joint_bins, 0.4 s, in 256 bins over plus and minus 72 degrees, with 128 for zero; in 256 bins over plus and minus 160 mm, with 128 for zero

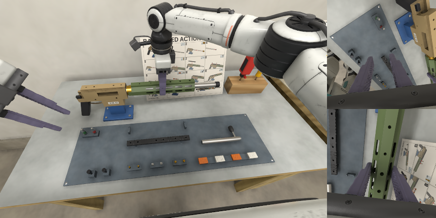R joints 94 6 -97 54 96 -87 137, 580 -46 952, 1 0 -100, 100 0 1, 46. L joints 93 79 -82 122 104 -78 -68, 399 263 1024, 17 -34 -92, 90 -32 28, 38. Torso joints 382. Base. Head -6 51. Camera 146 -8 1345, 63 -7 -78, -10 -99 0

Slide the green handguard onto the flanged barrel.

128 125 128 124 128 128 128 72 128 128 128 128 128 128 128 77 128 128 128 128 128 128
